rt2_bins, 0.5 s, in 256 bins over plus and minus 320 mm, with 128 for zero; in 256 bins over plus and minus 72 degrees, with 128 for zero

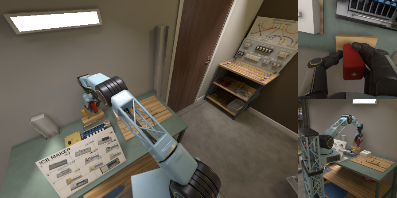R 822 495 164, -3 6 -100, -46 89 6, 36, tips 0 -23 173, 30 21 175, 0 36 178, -30 20 174. Base. Camera 21 184 929, 70 -17 -69, -24 -97 0

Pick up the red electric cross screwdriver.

0 128 128 130 128 128 128 221 128 125 130 128 130 129 128 130 129 128 130 129 128 128 128
